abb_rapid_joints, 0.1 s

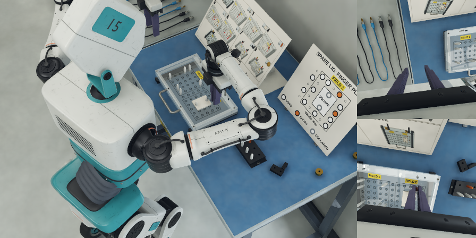R joints 98 37 -91 105 -83 92 -91, 436 -143 56, 0 0 -100, -36 -93 0, 8. L joints 102 41 -86 84 -82 103 -157, 514 241 128, 0 0 -100, -36 -93 0, 56. Torso joints 291. Base. Camera -398 -762 1402, 41 40 -82, 66 -75 -4
T_ROB_R: MoveAbsJ [97.7,37.4,-90.6,105.4,-83.0,92.4,-90.7], vmax, fine, tool0;
T_ROB_R: g_MoveTo 7.5;
T_ROB_L: MoveAbsJ [102.1,41.2,-86.2,84.1,-81.9,102.6,-157.1], vmax, fine, tool0;
T_ROB_L: g_MoveTo 55.5;
Set_torso [291.4];
Set_base [0.0,0.0,0.0];

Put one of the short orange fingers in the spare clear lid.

T_ROB_R: MoveAbsJ [97.2,37.4,-90.9,105.5,-83.5,91.9,-90.7], vmax, fine, tool0;
T_ROB_R: g_MoveTo 0.0;
T_ROB_L: MoveAbsJ [102.1,41.2,-86.2,84.0,-81.9,102.6,-157.2], vmax, fine, tool0;
